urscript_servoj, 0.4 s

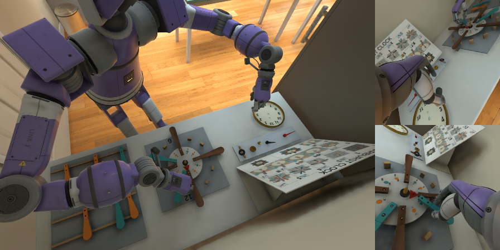R joints 90 59 -98 117 37 -44 49, 453 -150 48, 0 0 -100, 87 50 0, 14, tips 15 32 125, 23 60 125, 6 61 126, -10 43 56. L joints 48 64 -24 97 90 -67 -41, 476 317 119, 0 0 -100, -59 81 0, 21, tips 17 -21 107, 17 -72 108, 6 -43 74, -10 -40 66. Torso joints 459. Base. Camera 540 -245 785, -29 38 -88, 76 65 3
servoj([1.5638, 1.0239, -1.7052, 2.0482, 0.6489, -0.7612, 0.8608]) # right
rq_move(218) # right
set_thumb([0.015, 0.032, 0.125]) # right
set_index([0.023, 0.060, 0.125]) # right
set_middle([0.006, 0.061, 0.126]) # right
set_ring([-0.010, 0.043, 0.056]) # right
servoj([0.8345, 1.1099, -0.4218, 1.6883, 1.5700, -1.1660, -0.7196]) # left
rq_move(198) # left
set_thumb([0.017, -0.021, 0.107]) # left
set_index([0.017, -0.072, 0.108]) # left
set_middle([0.006, -0.043, 0.074]) # left
set_ring([-0.010, -0.040, 0.066]) # left
set_torso([0.459])
set_base([0.000, 0.000, 0.0000])

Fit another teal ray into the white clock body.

servoj([1.5712, 1.0237, -1.7176, 2.0364, 0.6716, -0.7311, 0.8151]) # right
rq_move(255) # right
set_thumb([0.016, 0.045, 0.121]) # right
set_index([0.023, 0.056, 0.124]) # right
set_middle([0.006, 0.053, 0.123]) # right
rq_move(197) # left
set_middle([0.006, -0.043, 0.073]) # left
set_base([0.000, 0.000, 0.0001])
